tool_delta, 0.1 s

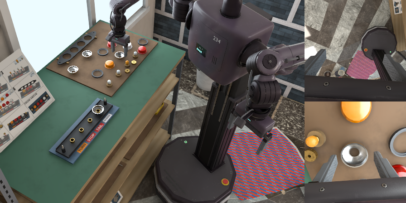R -122 1199 1469, 0 100 0, -88 0 47, 70. L 336 838 630, 0 100 0, -61 0 79, 110. Base. Camera 1247, 4 74 68, 100 -5 0

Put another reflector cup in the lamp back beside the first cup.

R501499500500500500500 L500500500500500500500 B500500500
